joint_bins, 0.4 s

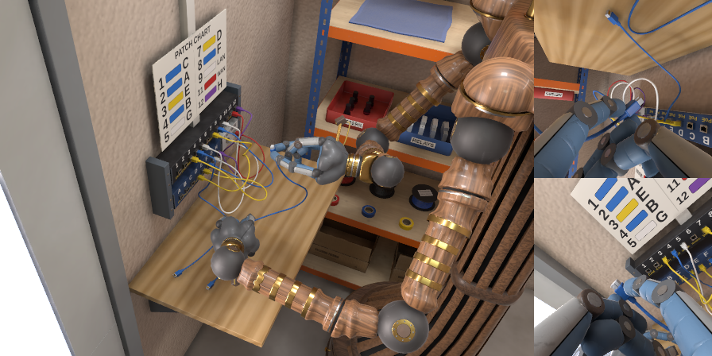R joints -14 33 -71 116 -56 -99 -122, 536 249 454, 100 8 -4, -4 0 -100, 0, tips 0 21 147, 14 1 181, 0 -24 104, -14 1 181. L joints 87 46 -89 96 -76 74 66, 620 312 196, 23 -84 -49, 51 53 -68, 0, tips 0 -33 116, 13 3 181, -1 8 149, -12 2 180. Torso joints 483. Base. Camera 266 1226 1254, 22 -72 -66, -94 -34 5

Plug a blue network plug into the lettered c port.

128 128 128 128 128 128 128 0 128 128 128 128 128 128 128 128 128 128 128 128 130 113 138 127 126 114 74 0 128 128 128 128 128 128 128 128 128 128 128 128 128 128 128 128
